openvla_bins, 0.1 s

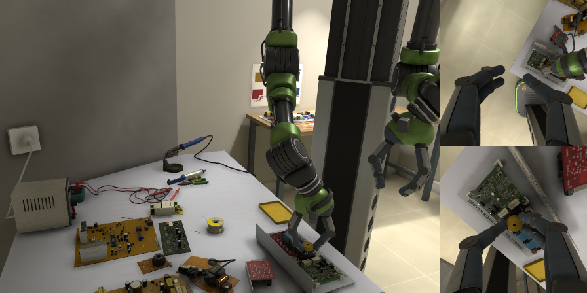R 218 240 829, -2 95 31, -98 -8 17, 17, tips 0 -18 145, 12 16 146, -12 16 146. L 357 80 693, -26 96 2, -71 -21 68, 30, tips 0 24 145, 12 -23 147, -12 -23 147. Base. Camera 543, 2 -95 -31

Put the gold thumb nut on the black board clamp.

128 129 129 128 128 128 4 128 128 128 128 128 128 128 128 128 128 128 128 128 128 128 61 128 128 128 128 128 128 128 128 128 128 128 128
